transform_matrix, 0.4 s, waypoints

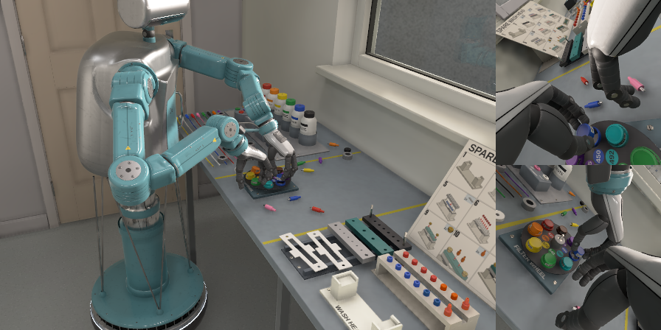R 410 -268 72, 0 -1 -100, 87 50 -1, 54, tips 15 12 125, 24 81 126, 6 82 125. L 499 -192 58, 0 0 -100, -82 57 0, 18, tips 15 -29 124, 24 -61 126, 6 -63 125. Base. Camera 388 -1457 725, 1 89 -45, 100 0 1
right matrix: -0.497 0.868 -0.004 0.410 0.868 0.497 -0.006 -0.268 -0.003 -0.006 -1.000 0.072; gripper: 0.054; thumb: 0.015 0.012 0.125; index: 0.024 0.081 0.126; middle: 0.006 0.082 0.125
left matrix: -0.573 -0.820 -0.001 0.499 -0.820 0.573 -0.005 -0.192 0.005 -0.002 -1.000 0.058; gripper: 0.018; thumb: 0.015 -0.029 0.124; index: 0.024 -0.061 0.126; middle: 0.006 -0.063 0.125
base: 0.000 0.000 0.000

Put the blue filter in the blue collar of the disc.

right matrix: -0.497 0.868 -0.003 0.410 0.868 0.497 -0.007 -0.268 -0.004 -0.006 -1.000 0.073; gripper: 0.055
left matrix: -0.572 -0.820 0.000 0.499 -0.820 0.572 -0.005 -0.191 0.004 -0.003 -1.000 0.045; gripper: 0.003; thumb: 0.016 -0.042 0.121; index: 0.023 -0.054 0.124; middle: 0.006 -0.059 0.123
